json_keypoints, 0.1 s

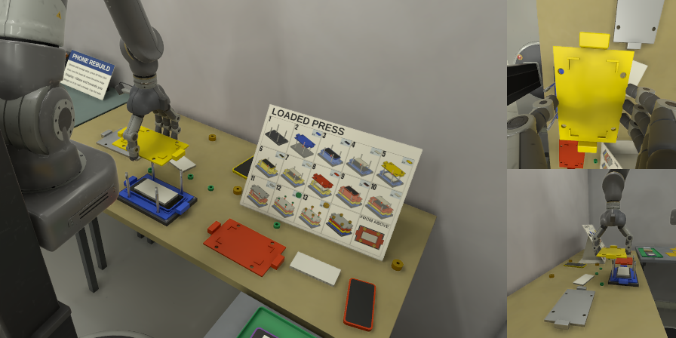R 458 78 154, 1 0 -100, 100 -7 1, 113, tips 0 -71 177, 30 65 178, 0 65 178, -30 65 178. Base. Camera -333 -577 794, 75 31 -58, 43 -90 7
{"arm": {"points": [457.4, 77.9, 274.1, 392.1, 82.5, 153.5, 524.7, 73.2, 154.6], "thumb": [0.0, -71.0, 176.5], "index": [30.3, 65.5, 178.2], "middle": [0.0, 65.2, 178.0], "ring": [-30.3, 64.9, 178.0]}, "base": [0.0, 0.0, 0.000]}

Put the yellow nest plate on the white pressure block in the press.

{"arm": {"points": [443.9, 41.4, 276.5, 385.2, 47.1, 156.5, 502.5, 35.8, 156.4], "thumb": [0.0, -36.7, 175.6], "index": [30.3, 47.3, 178.4], "middle": [0.0, 47.3, 178.2], "ring": [-30.3, 45.8, 178.1]}, "base": [-0.1, 0.0, 0.000]}
